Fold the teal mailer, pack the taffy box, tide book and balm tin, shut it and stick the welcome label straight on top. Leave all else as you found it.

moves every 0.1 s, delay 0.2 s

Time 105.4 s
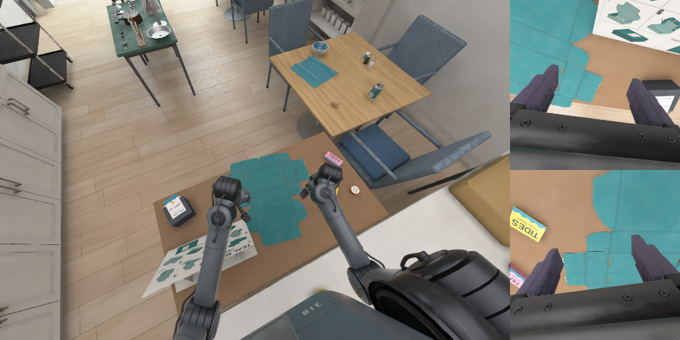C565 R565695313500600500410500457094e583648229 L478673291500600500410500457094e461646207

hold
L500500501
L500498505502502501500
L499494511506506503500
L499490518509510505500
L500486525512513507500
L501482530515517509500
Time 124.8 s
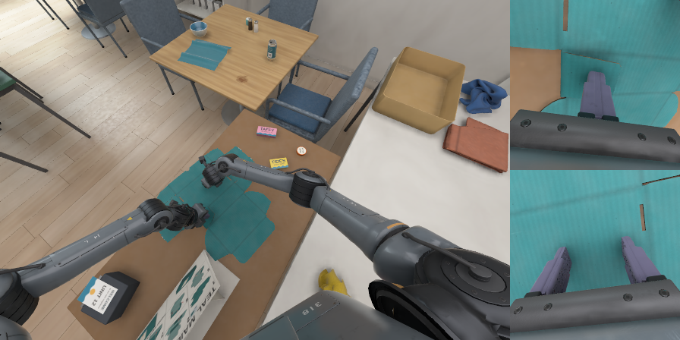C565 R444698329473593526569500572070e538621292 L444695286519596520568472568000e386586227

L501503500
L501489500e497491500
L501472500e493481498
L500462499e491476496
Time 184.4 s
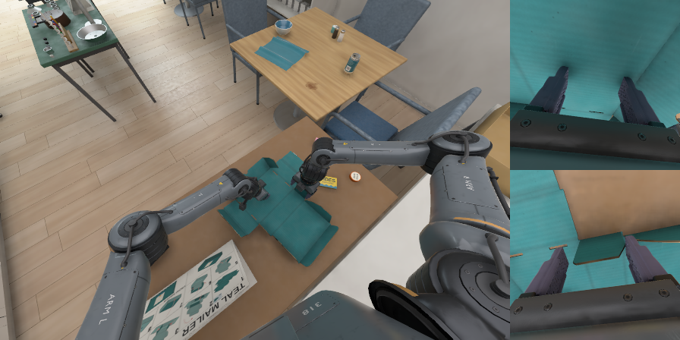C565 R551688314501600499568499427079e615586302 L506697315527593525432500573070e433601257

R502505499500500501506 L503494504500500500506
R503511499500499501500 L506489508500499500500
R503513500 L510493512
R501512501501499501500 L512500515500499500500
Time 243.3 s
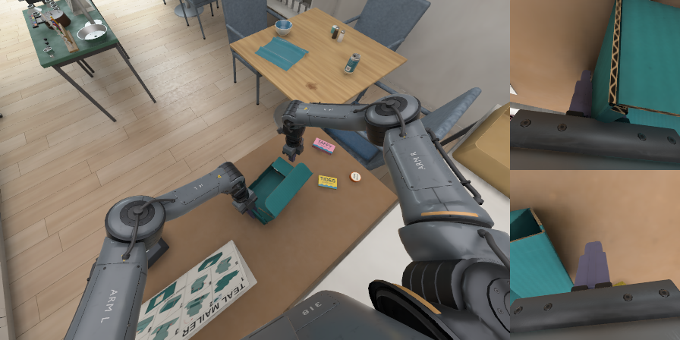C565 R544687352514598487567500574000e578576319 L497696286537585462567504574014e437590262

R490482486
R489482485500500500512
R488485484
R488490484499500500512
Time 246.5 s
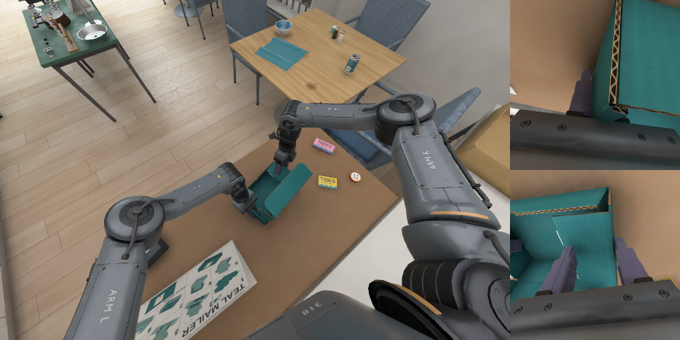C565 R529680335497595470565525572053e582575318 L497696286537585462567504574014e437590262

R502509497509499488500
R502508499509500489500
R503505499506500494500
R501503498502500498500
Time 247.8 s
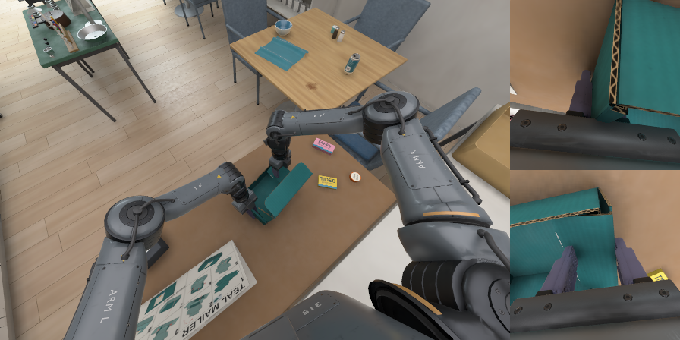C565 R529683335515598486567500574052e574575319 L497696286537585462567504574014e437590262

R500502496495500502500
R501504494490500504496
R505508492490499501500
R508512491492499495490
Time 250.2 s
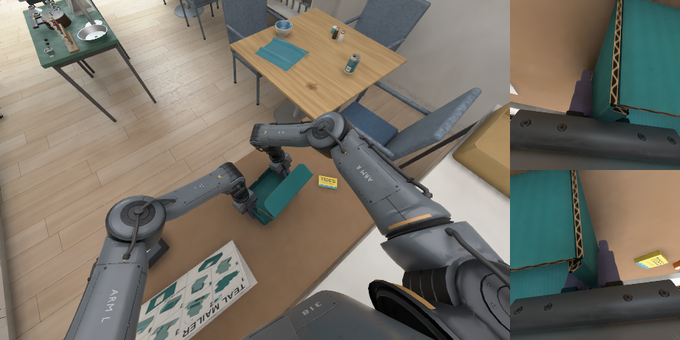C565 R538693331543583464568496573013e546586315 L497696286537585462568504574014e437590262

R507514498501499497504
R507515498
R507515498501499498504
R508516497499499497500
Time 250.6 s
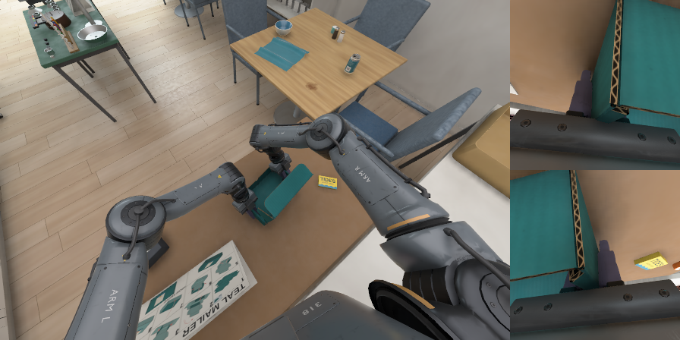C565 R538694331543583465568495573015e545587315 L497696286537585462568504574014e437590262

R508516497499499496500
R508516497
R509516497
hold
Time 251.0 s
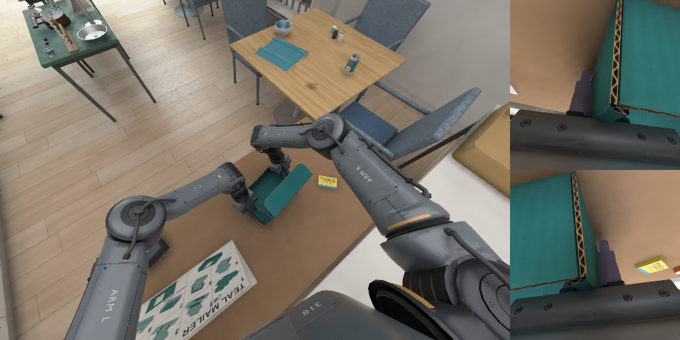C565 R538696331542584467568495573015e546587315 L497696286537585462568504574014e437590262

hold
R510514496
R509510495
R508506494
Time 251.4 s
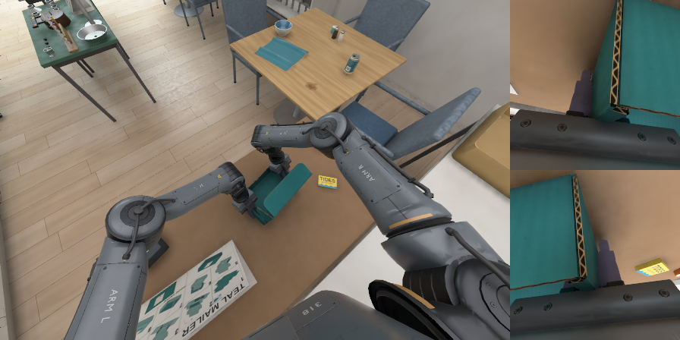C565 R538696331541585468568495573014e548587315 L497696286537585462567504574014e437590262

R507505494
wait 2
R507504493496499495506 L501507493495500497507
R507502492494499496510 L503505494497500496510
R507500491494500497509 L504503494498500495509
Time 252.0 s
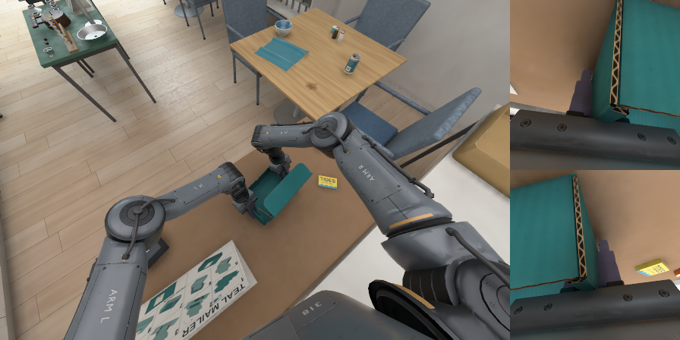C565 R538696331541585467568495573014e548587315 L497696286537585462567504574014e437590262

R507499491494500498500 L505501495499500495500
R505497494 L505499496
R502495498 L502497498
R499492500500499500500 L499493501500499500500
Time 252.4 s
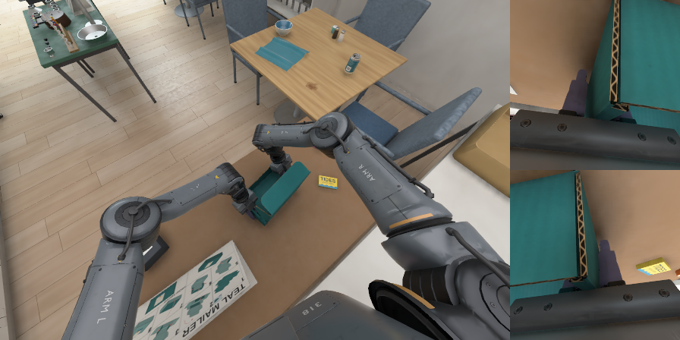C565 R539695330540584463568500573023e548587316 L498695286541584463568499573023e435590262

R497488503503500503500 L496489504503499503500
R495484507506500506500 L493485507506500507500
R492482509509500509500 L491483509508500510500
R489480510510500511500 L490481509509500511500
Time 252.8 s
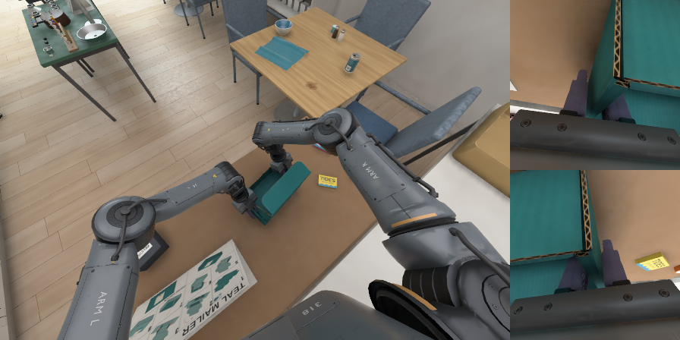C565 R538691330539584463567501574023e550583317 L498691286540584464567499574023e432588262

R489478510509501510540 L489479508509500510500
R491469510506502506540 L483474503507500507500
R494462511503505502540 L477469498505500505500
R503472516505515499540 L468472496504500505500
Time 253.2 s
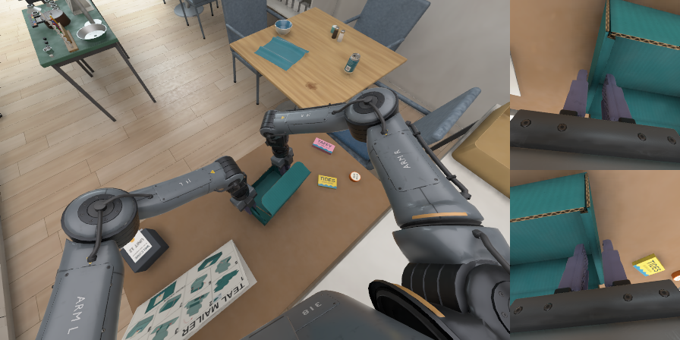C565 R534682334526594476567500574023e566572320 L494683290526594476567500574023e429577263

R515489519509526497540 L461479494505500506500
R523499517510532497537 L459485490505500506500e470476486
R526502515509533498500 L457490488505500506500
R526503515509533499500 L456495486506500507500
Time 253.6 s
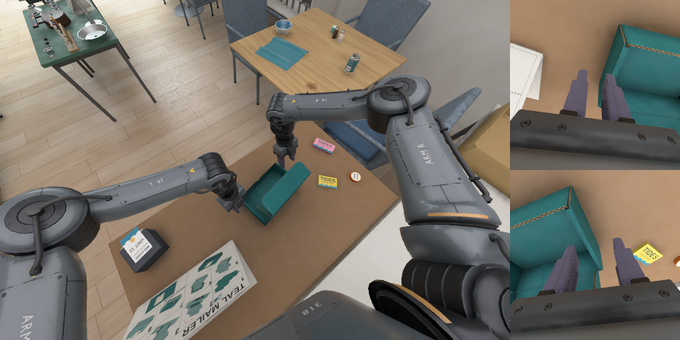C565 R536670341521596480582493556056e573566320 L480670288518597484567499574023e417566259

R526504515509532499500e527500495 L457499482506500507500
R526504515508532499500e525502494 L459503479505500507500
R526504515508533499500e525504493 L462506480505500506500
R527504514507533500500 L471507483504500505500
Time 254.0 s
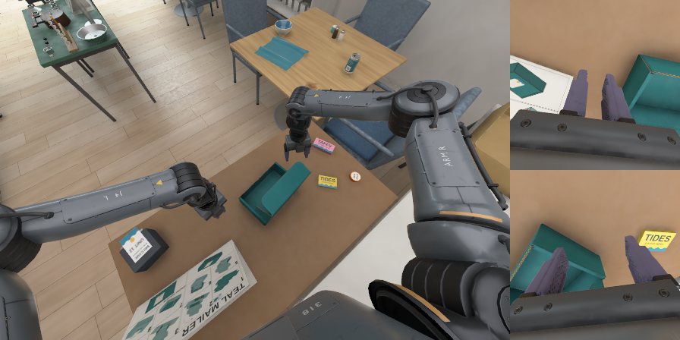C565 R547672348514598485599487507078e586567318 L461668282508599493567499574023e403559250

R526503514506533501500 L480505487503500504500
R526504515506533501500 L490503494
R526503515506533501500
R527503515505533502500
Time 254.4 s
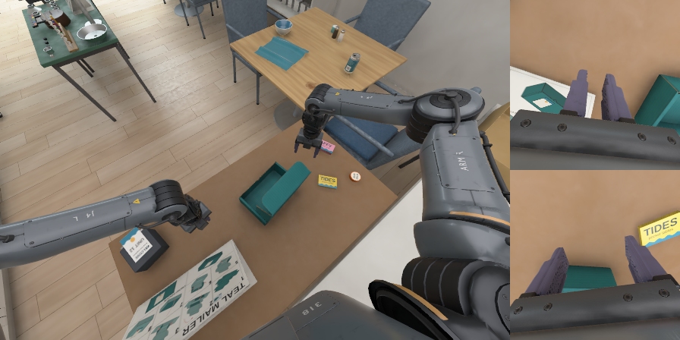C565 R559673354508599490589488456078e598569315 L447670274501600500567500574023e395558243

R527503515504533502500
R526504514503533502500
R525504515504533503500
R526504514503534504500
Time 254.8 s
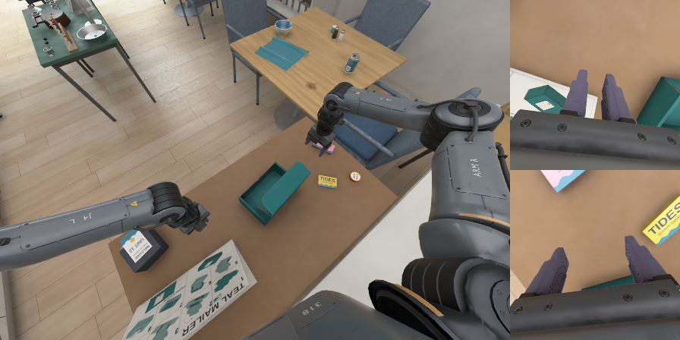C565 R571674361502600495556495417078e606572310 L447670274500600500567500574023e395558243

R527503514502534504500e512502491
R526503515502533505500e510502494
R525504515502533505500e509505494
R526506514501533505500e506505496
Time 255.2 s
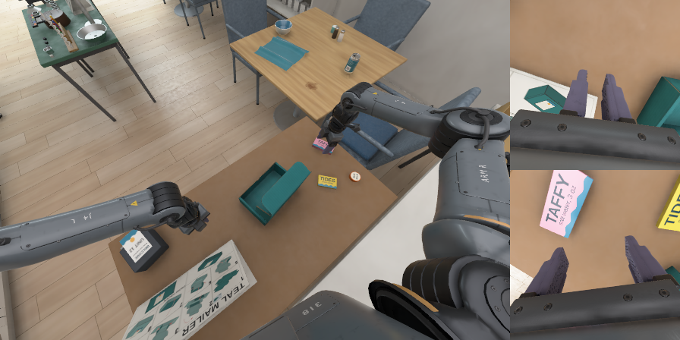C565 R583676367495600500507501400078e612574307 L447670274500600500567500574023e395558243

R525507513500531506500e504507496
R519510510500522504500
R513511507500511502500
R505507504500504501500
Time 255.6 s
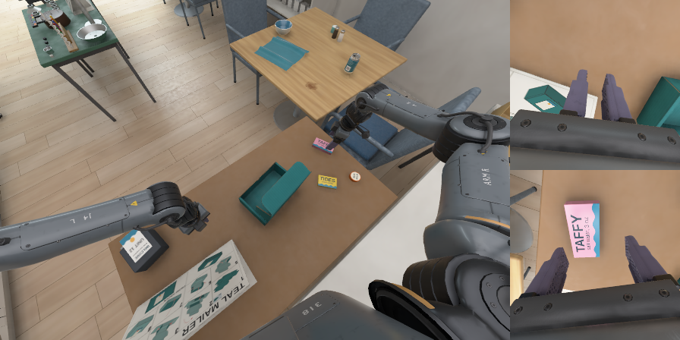C565 R594678374489599506457500410078e615576305 L447670274500600500567500574023e395558243

hold
hold
hold
hold
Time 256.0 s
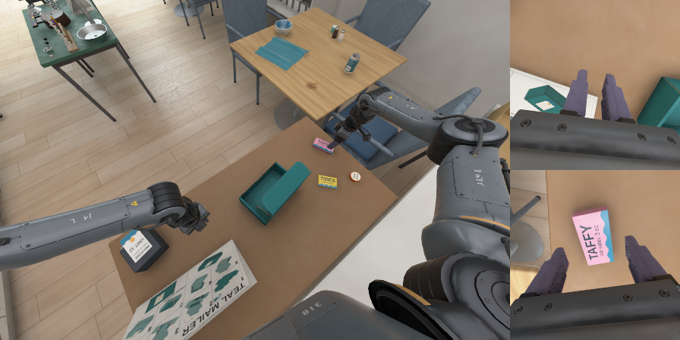C565 R597681376487599507448499415078e614578305 L447670274500600500567500574023e395558243

hold
R499499501 L501500501
hold
L501500500
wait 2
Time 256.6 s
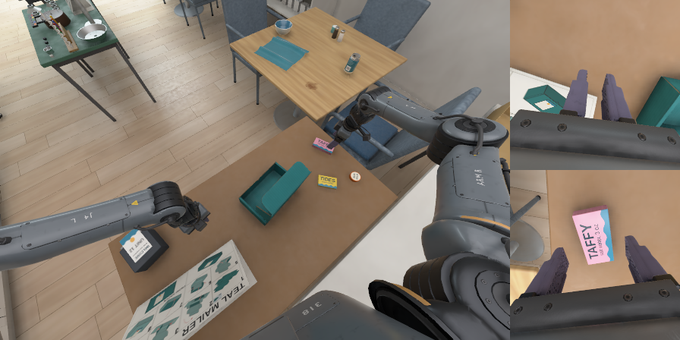C565 R597681376487599507448499415078e614578305 L447670274500600500567500574023e395558243

R500507500
R500514500
R499520499
R500524499
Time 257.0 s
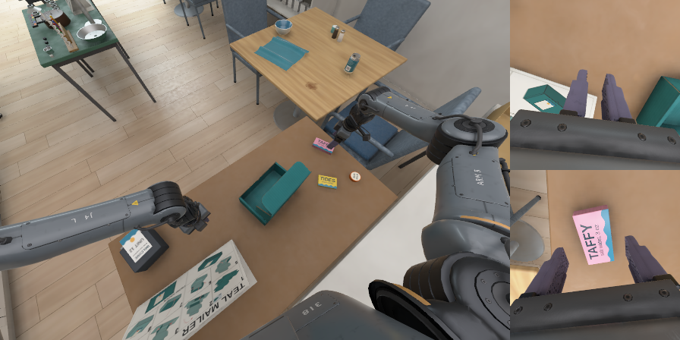C565 R597682376487599507448500415078e613579305 L447670274500600500567500574023e395558243

R500526500
R500525500
R500519500
R500513500
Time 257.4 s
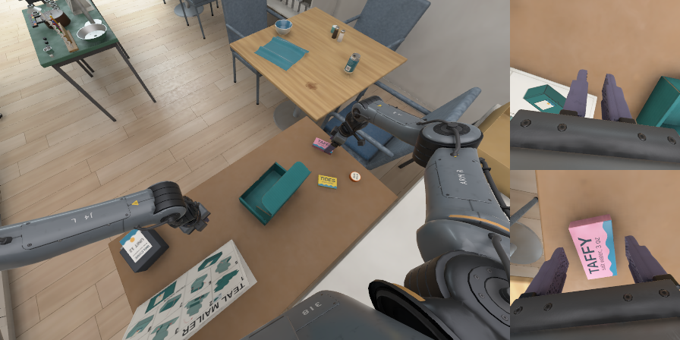C565 R597692376487599507448499415078e609585307 L447670274500600500567500574023e395558243

R500507500
hold
hold
R500500500500500500472
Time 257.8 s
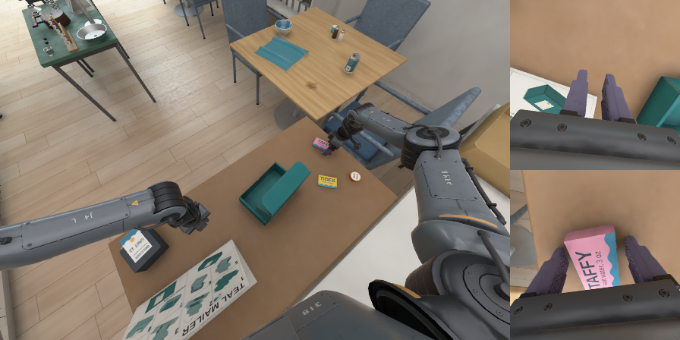C565 R597699376487599507448499415078e605589307 L447670274500600500567500574023e395558243

hold
R500500500
hold
hold
hold
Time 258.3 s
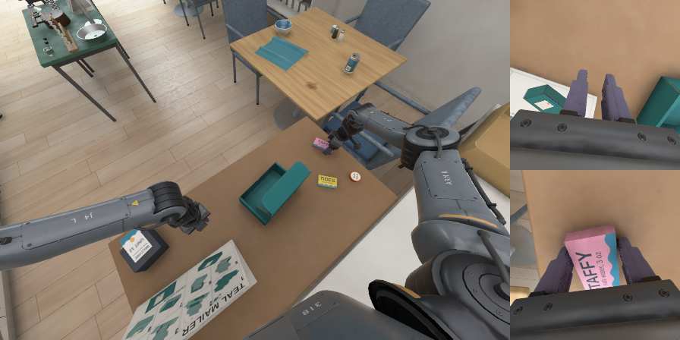C565 R597699376487599507448499415056e605589307 L447670274500600500567500574023e395558243

hold
R500500500500500500494
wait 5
R500483500
R500468500
R502475502
hold
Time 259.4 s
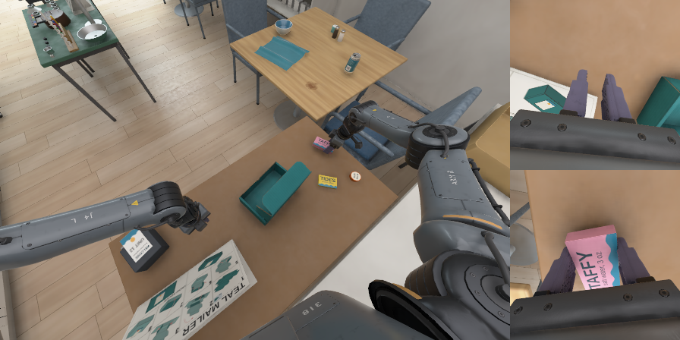C565 R597694376487599507448500415055e607587307 L447670274500600500567500574023e395558243

R498500499
hold
hold
hold
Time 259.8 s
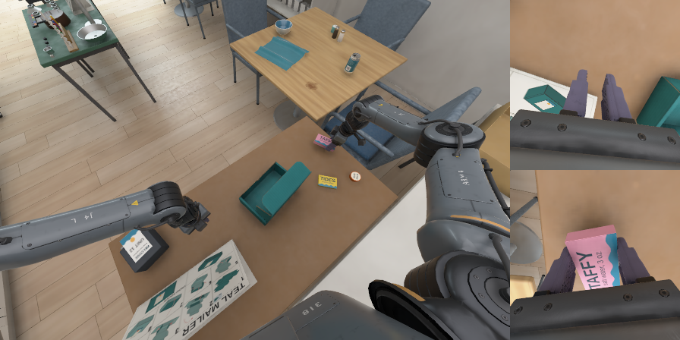C565 R597690376487599507448499414055e610583306 L447670274500600500567500574023e395558243

hold
R500498500e500495501 L500498500
R500491500e500489501 L500492500e501490500
R500482501e501483500 L500483501e500482500
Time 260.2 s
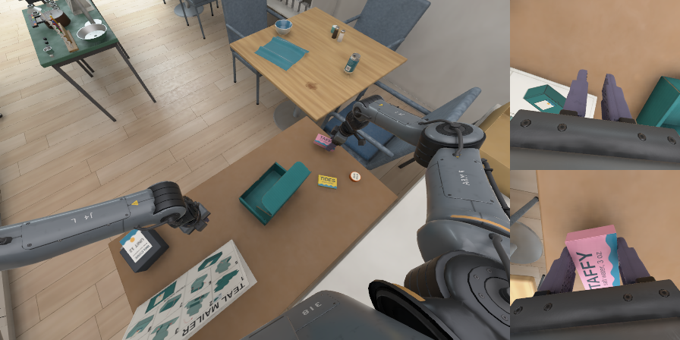C565 R597690376487599507448499415055e610583306 L447670274500600500567500574023e395558243

R500477501e502479499 L500477501e499479499
R500477500e502479499 L500477500e499479499
R500480500e501480500 L500480500e499481500
R500483500e500483500 L500483500e500483500
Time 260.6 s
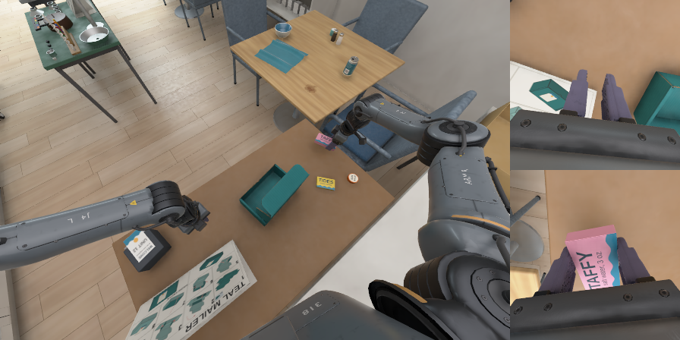C565 R597688376487599507448500415055e611583306 L447668274500600500567500574023e395558243

R499486500e499485500 L500486500e500485501
R500492500e497489501 L500493500e501490502
R500498500
hold
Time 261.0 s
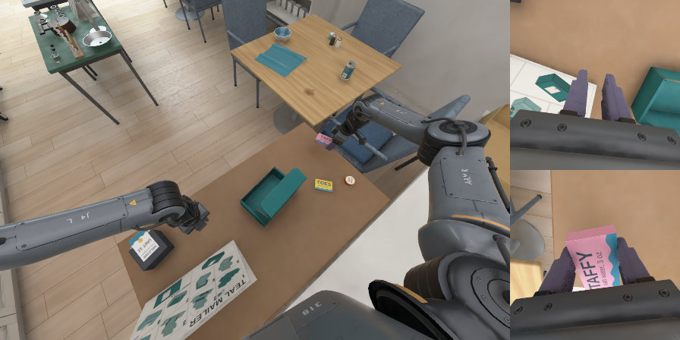C565 R597689376487599507448499415055e611583306 L447669274500600500567500574023e395557243

hold
hold
R488496502
R474493502
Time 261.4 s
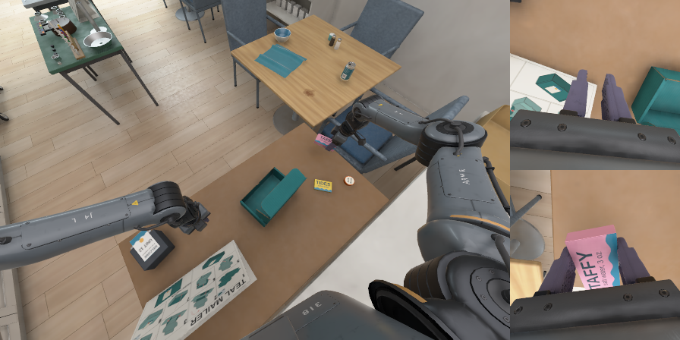C565 R597690376487599507448499415055e610582306 L447670274500600500567500574023e395558243

R459491504
R451490504
R448489501
R448490498500499500500
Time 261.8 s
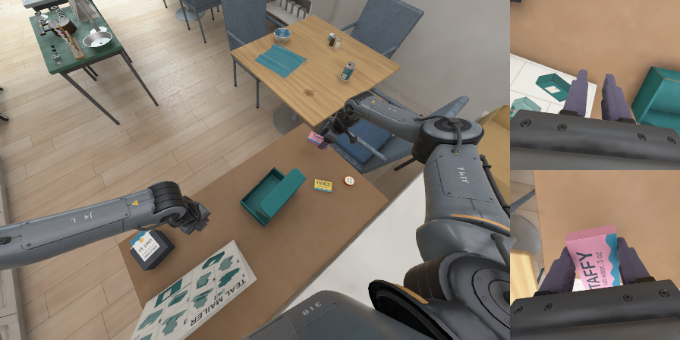C565 R584687377487599507448500415055e608582308 L447670274500600500567500574023e395557243

R452493494500495499500
R457495492501488499500
R464496490501478498500e484494509
R471498490501470496500
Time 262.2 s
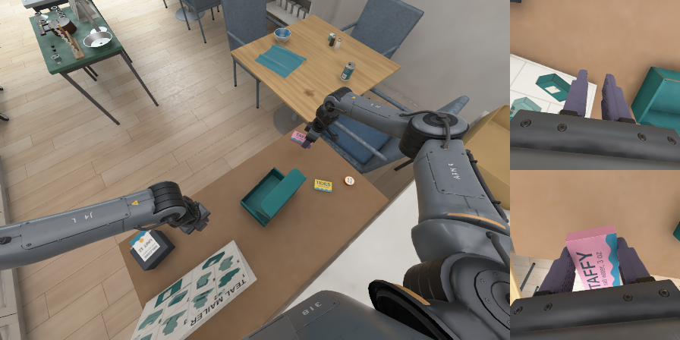C565 R562683375488599507453501412055e601581311 L447670274500600500567500574023e395557243

R474499490502467496500
R475500487502466496500
R476499486501466496500
R475499486500466496500
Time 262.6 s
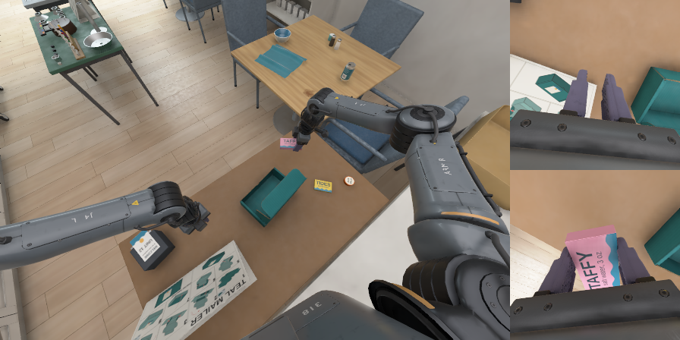C565 R549682371491600504497504400055e594579315 L447670274500600500567500574023e395558243

R477500485500467496500
R477500483500467497500e484493505
R478500482499466498500e483491505
R479499482499466498500
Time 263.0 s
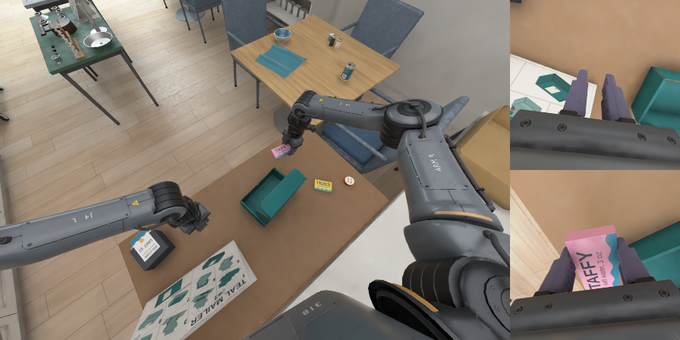C565 R538682364496600501548503413055e587577317 L447670274500600500567500574023e395558243

R480500480499466498500
R481500478498466498500
R483500477498466498500
R483499477498466499500
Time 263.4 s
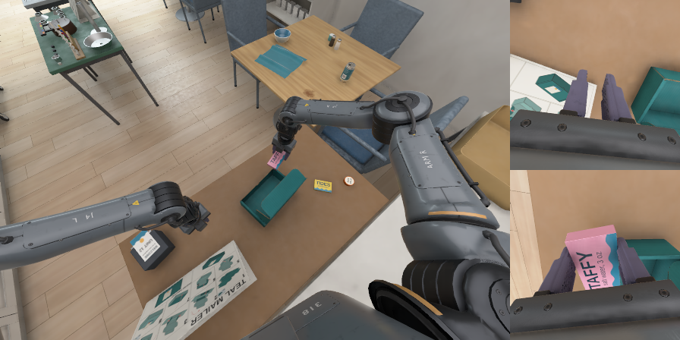C565 R529683355500600498586499449055e580574319 L447670274500600500567500574023e395558243

R485500476497466499500
R485500475496467499500
R485500475496467499500e482490501
R486501476496466500500
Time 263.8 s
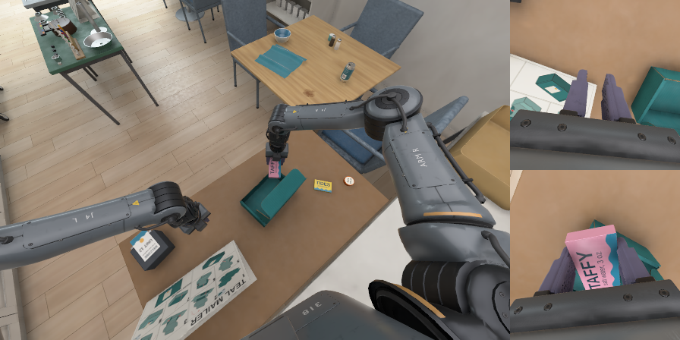C565 R521683345504600495600496500055e574572320 L447670274500600500567500574023e395558243

R488505478496466500500
R492509478496467500500
R504514478496472500500
R517517478497478500500e512511499
